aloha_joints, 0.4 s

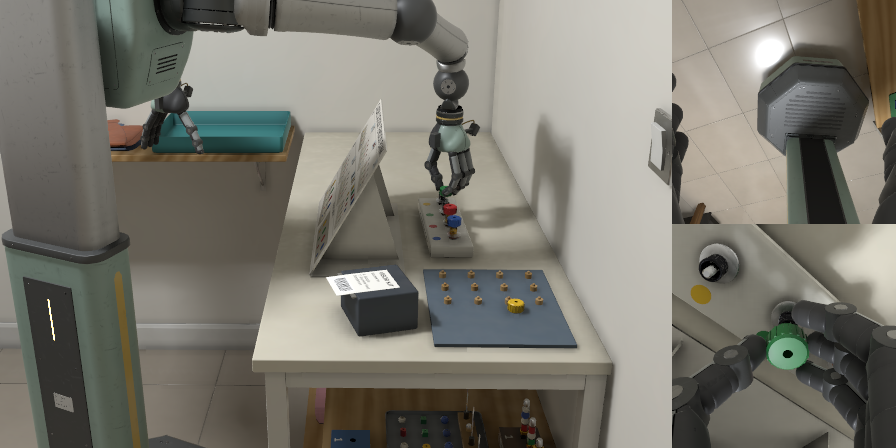R joints 80 58 -101 66 -70 3 -151, 548 -510 97, 0 0 -100, -33 -94 0, 24, tips 0 -20 145, 23 14 145, 0 22 147, -23 14 146. L joints 95 36 -116 113 -67 -5 -105, 454 170 137, 0 0 -100, 0 -100 0, 126, tips 0 76 145, 23 -74 147, 0 -74 147, -23 -74 147. Torso joints 833. Base. Camera -1171 -1075 721, 83 41 -37, 44 -90 -1
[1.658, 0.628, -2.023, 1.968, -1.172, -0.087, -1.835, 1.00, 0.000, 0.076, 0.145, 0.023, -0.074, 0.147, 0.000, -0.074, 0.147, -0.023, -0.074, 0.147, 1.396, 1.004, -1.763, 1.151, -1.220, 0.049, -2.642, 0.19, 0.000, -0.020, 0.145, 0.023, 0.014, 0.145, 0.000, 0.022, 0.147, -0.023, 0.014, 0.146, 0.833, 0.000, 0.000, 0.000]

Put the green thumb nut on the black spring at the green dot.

[1.658, 0.628, -2.023, 1.968, -1.172, -0.087, -1.835, 1.00, 0.000, 0.076, 0.145, 0.023, -0.074, 0.147, 0.000, -0.074, 0.147, -0.023, -0.074, 0.147, 1.385, 1.001, -1.765, 1.143, -1.208, 0.050, -2.645, 0.07, 0.000, -0.015, 0.144, 0.023, 0.014, 0.145, 0.000, 0.013, 0.144, -0.023, 0.015, 0.145, 0.833, 0.000, 0.000, 0.000]
